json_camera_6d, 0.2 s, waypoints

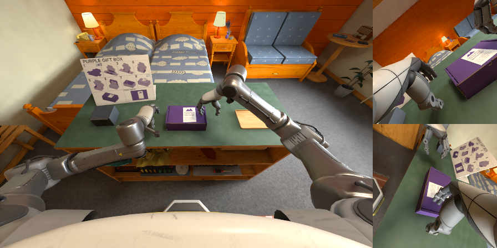R 123 -58 670, 18 62 76, -93 -14 34, 64, tips 12 11 134, 25 91 136, 6 91 136, -12 92 131. L -167 -27 664, 2 25 97, -10 97 -24, 64, tips 12 -11 134, 25 -91 136, 7 -92 136, -11 -92 132. Base. Head 0 52. Camera 632, 0 -61 -79
{"right": {"position": [0.123, -0.058, 0.670], "rotation": [-0.312, 0.771, -0.555, -0.932, -0.135, 0.336], "gripper": 0.064, "thumb": [0.012, 0.011, 0.134], "index": [0.025, 0.091, 0.136], "middle": [0.006, 0.091, 0.136], "ring": [-0.012, 0.092, 0.131]}, "left": {"position": [-0.167, -0.027, 0.664], "rotation": [0.995, 0.086, -0.046, -0.095, 0.965, -0.244], "gripper": 0.064, "thumb": [0.012, -0.011, 0.134], "index": [0.025, -0.091, 0.136], "middle": [0.007, -0.092, 0.136], "ring": [-0.011, -0.092, 0.132]}, "base": [0.000, 0.000, 0.000], "head": [-0.002, 0.909]}

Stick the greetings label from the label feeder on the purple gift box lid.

{"right": {"position": [0.167, -0.051, 0.668], "rotation": [-0.467, 0.724, -0.507, -0.872, -0.284, 0.398], "gripper": 0.068, "thumb": [0.011, 0.008, 0.134], "index": [0.025, 0.094, 0.135], "middle": [0.006, 0.093, 0.136], "ring": [-0.012, 0.094, 0.131]}, "left": {"position": [-0.218, -0.026, 0.662], "rotation": [0.986, 0.142, -0.083, -0.162, 0.929, -0.333], "gripper": 0.068, "thumb": [0.011, -0.009, 0.134], "index": [0.025, -0.093, 0.135], "middle": [0.007, -0.094, 0.135], "ring": [-0.011, -0.094, 0.132]}, "base": [0.000, 0.000, 0.000], "head": [-0.003, 0.908]}
